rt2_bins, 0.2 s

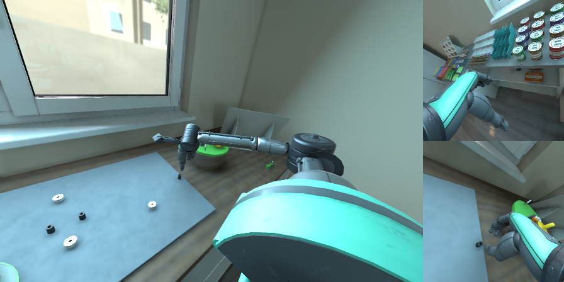R 471 -515 78, 2 -4 -100, 65 -76 4, 28, tips 15 25 124, 24 68 125, 6 68 125, -10 40 66, -22 39 59. L 389 428 212, 0 0 -100, -86 -51 0, 96, tips 15 12 123, 21 -106 124, 4 -106 125, -13 -107 122, -28 -104 102. Base. Head -59 20. Camera 140 -80 478, 40 -81 -44, -84 -51 17

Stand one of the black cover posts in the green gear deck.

0 128 132 116 128 128 128 181 128 128 128 128 128 128 128 128 128 128 128 128 128 128 128 128 128 128 128 128 128 0 128 128 128 128 128 128 128 128 128 128 128 128 128 128 128 128 128 128 128 128
